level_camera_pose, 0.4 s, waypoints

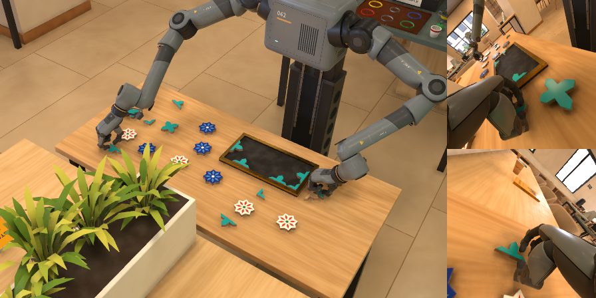R -400 1355 1493, -1 100 0, -82 -1 -58, 6, tips 17 30 108, 25 62 109, 6 44 75, -13 40 66. L 380 1357 1272, 0 100 -1, 82 0 -57, 5, tips 17 -31 108, 25 -61 108, 6 -44 75, -13 -40 67. Base. Camera 1364, 2 67 74, 100 -3 0
R400839623499600500418499442006t500500500i500500500m500500500r500500500 L595839568500600499582500443005t500500500i500500500m500500500r500500500 B500500500

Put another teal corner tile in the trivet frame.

R400839623499600500418499442000t500505500i500491500m500500499 L595839568500600499583500443000t500494500i499508501m500501499
